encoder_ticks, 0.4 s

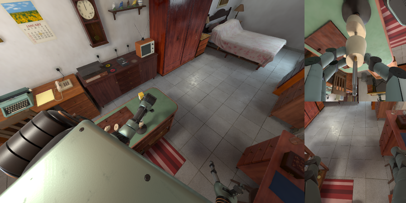R joints -52 0 126 -39 -18 135, 328 -298 279, 85 -18 -50, -23 -97 -3, 126, tips 0 -75 146, 12 74 147, -12 74 147. L joints 9 3 87 -17 -110 32, 409 318 217, -25 33 -91, -80 -60 0, 27, tips 0 23 145, 12 -23 147, -12 -21 146. Torso joints 864. Base. Head 30 52. Camera 116 12 941, 53 32 -78, 50 -87 -1
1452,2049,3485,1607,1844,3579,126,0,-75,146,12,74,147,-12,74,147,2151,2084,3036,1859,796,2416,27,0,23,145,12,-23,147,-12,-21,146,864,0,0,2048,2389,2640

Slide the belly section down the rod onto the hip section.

1452,2049,3485,1606,1844,3580,126,0,-75,146,12,74,147,-12,74,147,2216,2127,2884,1992,802,2723,13,0,-9,129,12,5,135,-12,4,135,864,0,0,2048,2388,2640
